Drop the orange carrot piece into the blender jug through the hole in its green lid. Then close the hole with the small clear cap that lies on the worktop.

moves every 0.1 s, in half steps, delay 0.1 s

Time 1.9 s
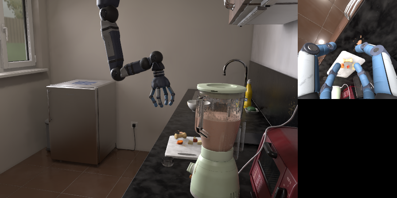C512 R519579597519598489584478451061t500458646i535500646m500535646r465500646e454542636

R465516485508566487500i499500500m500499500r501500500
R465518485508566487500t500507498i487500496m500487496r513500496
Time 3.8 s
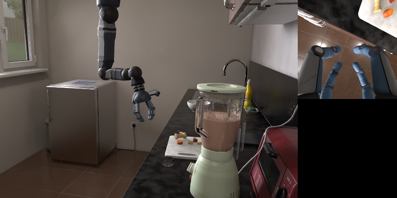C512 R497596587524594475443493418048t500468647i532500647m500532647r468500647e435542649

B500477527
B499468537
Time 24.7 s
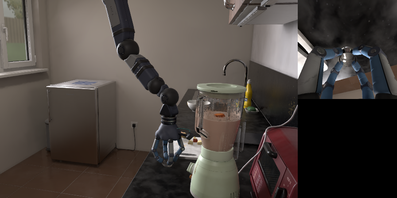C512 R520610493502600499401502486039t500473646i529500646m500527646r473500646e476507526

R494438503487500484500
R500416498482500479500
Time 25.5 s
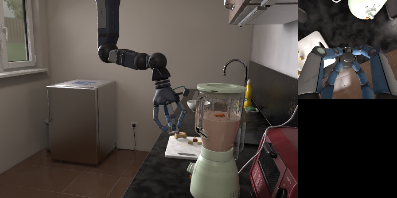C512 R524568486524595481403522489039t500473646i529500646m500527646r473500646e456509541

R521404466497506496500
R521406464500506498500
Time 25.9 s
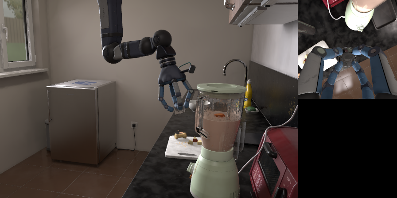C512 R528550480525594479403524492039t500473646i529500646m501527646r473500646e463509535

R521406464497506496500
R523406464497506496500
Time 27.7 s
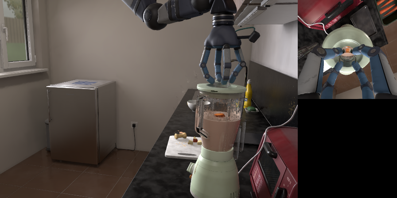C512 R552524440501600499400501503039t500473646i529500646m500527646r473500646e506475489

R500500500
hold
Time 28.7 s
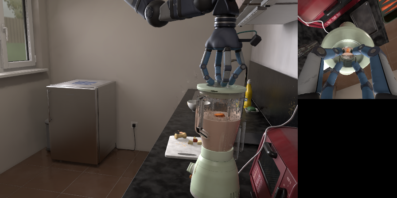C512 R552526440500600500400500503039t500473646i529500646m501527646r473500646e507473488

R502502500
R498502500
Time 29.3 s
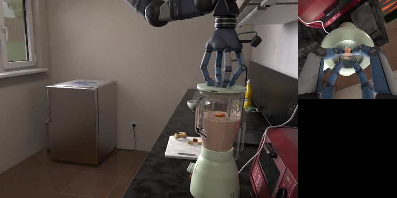C512 R552526440500600500400500503039t500473646i529500646m501527646r473500646e507473488

R502510500
R500514500
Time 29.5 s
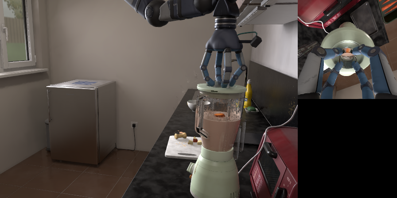C512 R552526440500600500400500503039t500473646i528500646m500527646r473500646e507473488

R500516500t500513495i481498492r518501492
R500520500
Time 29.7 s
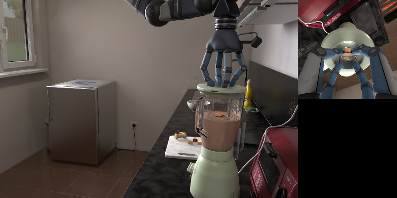C512 R553527439500600500400500503039t500473646i528500646m500528646r473500646e507473488

R498522502
R498522502t500513495i482500493m500480492r518500493
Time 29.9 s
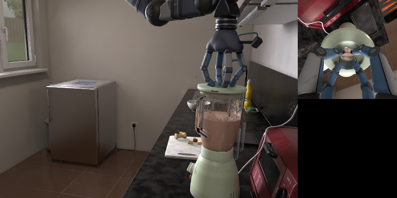C512 R553527439500600500400500503038t500473646i528500645m500528646r473500645e507473488

R498522502
hold
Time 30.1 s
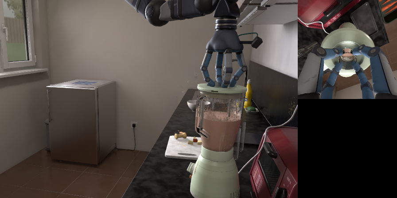C512 R553527439500600500400500503038t500473646i528501645m500528646r473500645e507473488

hold
R496514503
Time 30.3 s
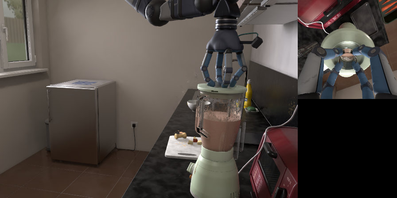C512 R553527439500600500400500503038t500474646i528501645m500528646r473500645e507473488

R496506503
R498500502
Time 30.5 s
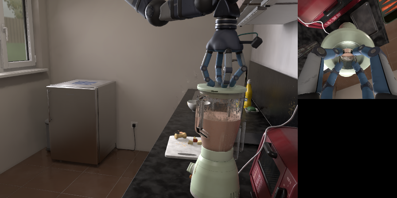C512 R553527440500600500400500503039t500473646i528501646m500528646r473500646e507473488

R498498500
R500498500
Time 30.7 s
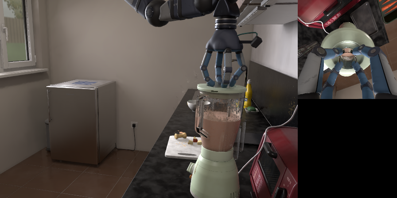C512 R552527440500600500400500503039t500473646i528500646m500528646r473500646e507473488

hold
hold
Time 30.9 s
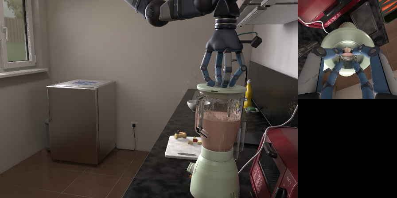C512 R552527440500600500400500503039t500473646i528500646m500528646r473500646e507473488

R500502500t500512495i484500494m500483493r515500494
R500506500t500505499i493500498m500493498r506500498
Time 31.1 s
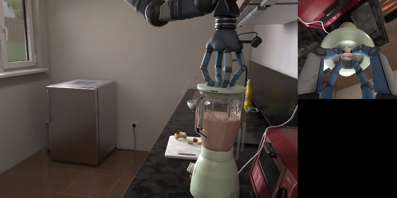C512 R552527440500600500400500503039t500473646i528500646m500528646r473500646e507473488

Rt500499500i500500501m500500501r500500501
Ri501500500m500501500r499500500
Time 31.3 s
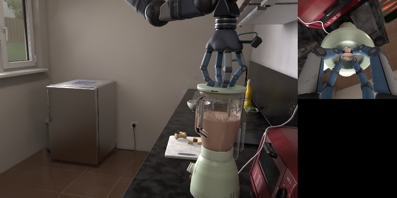C512 R553527440500600500400500503041t500472646i529500646m500529647r472500646e507473488

Rt500499500
Ri501500499m500500499r500500499
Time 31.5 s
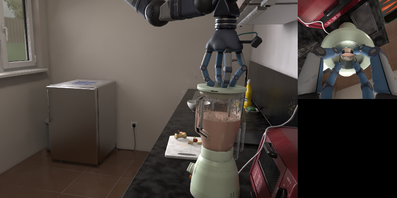C512 R553527440500600500400500503043t500471646i530500646m500530647r471500646e507473488

Rt500498500i502500500m500502500r498500500
R500504500t500493500i507500500m500507500r494500500
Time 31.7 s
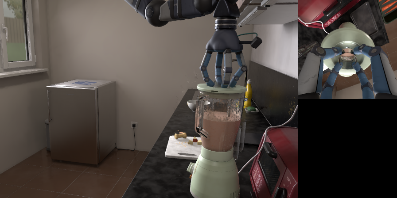C512 R552527440500600500400500503044t500470646i531500646m500530647r471500646e507473488

R500502500495500497500t500489500i510500500m500511500r489500500
R500500500491500491500i509500500m500510500r490500500
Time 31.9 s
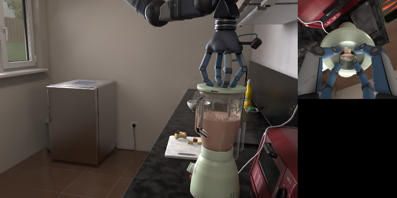C512 R553527439501600499400501503054t500465646i536500646m500535647r466500646e506474488

R498502502486500486500t500493500
R498500502481500483500t500494501m500507501r493500501
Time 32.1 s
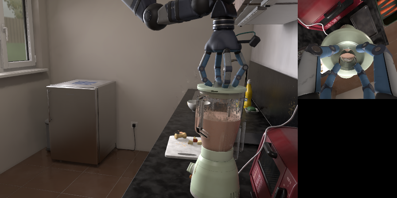C512 R553527439506600493400506503058t500462646i540500646m499536646r464501645e504479491

R497496505479500481500t500494501m501507501r493499502
R495484505478500479500t500499500m501508501r492499502
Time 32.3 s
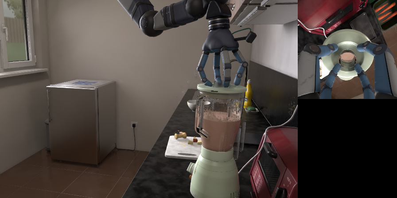C512 R553526439513598485401514502064t500458647i541500646m499538646r463501646e500485495

R491454508478498479500t500501500m502508501
R488428514479498481500m501505501r494499501
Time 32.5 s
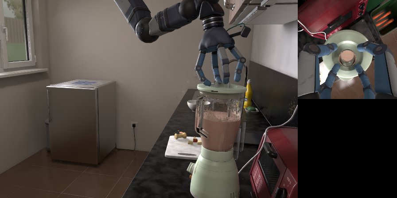C512 R552521440521595477402522500069t500458647i541500646m500543647r457500647e497489498

R469440533483500482500m500499500r501500500
R448466555486500486500m500497500
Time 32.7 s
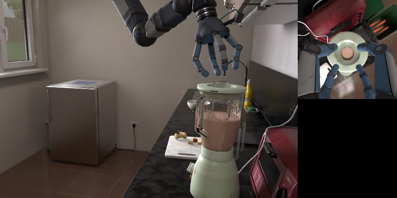C512 R549514443528592471404529498070t500459647i541500646m500545647r456500647e493493502

R439486562488500490500r503500499
R445494559491500491500m500498500
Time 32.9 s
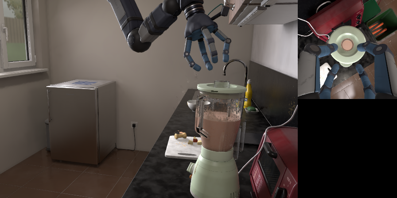C512 R543512450532589466406533497068t500459647i541500646m500542647r458500647e487499509

R457498547
R471500531
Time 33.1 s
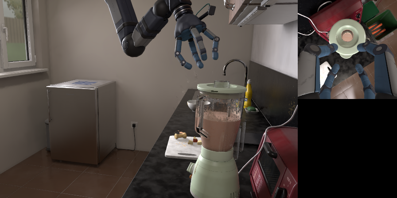C512 R538511455534587464406535496067t500459647i541500646m500542647r459500646e483502514

R486500514
hold
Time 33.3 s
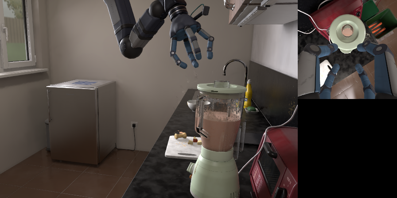C512 R536512457534587464406534496067t500459647i541500646m500542647r459500646e481503515

hold
R500500500
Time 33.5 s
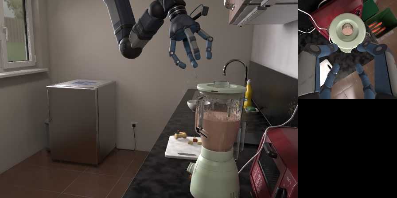C512 R536512457533587465406534496067t500459647i541500646m500542647r459500646e481503515

hold
hold
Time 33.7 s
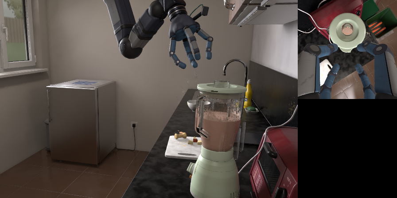C512 R536511457533587465406534496067t500459647i541500646m500542647r459500646e481503515

hold
hold
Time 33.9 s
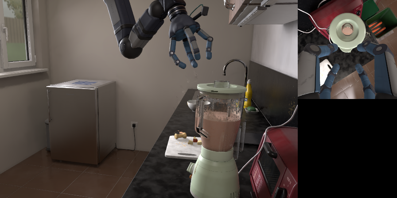C512 R536511457533587465406534496067t500459647i541500646m500542647r459500646e481503515

hold
hold
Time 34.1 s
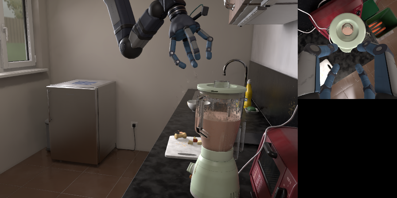C512 R536511457533587465406534496067t500459647i541500646m500542647r459500646e481503515

hold
hold
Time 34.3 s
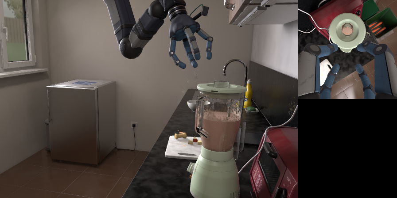C512 R536511457533587465406534496067t500459647i541500646m500542647r459500646e481503515

hold
hold
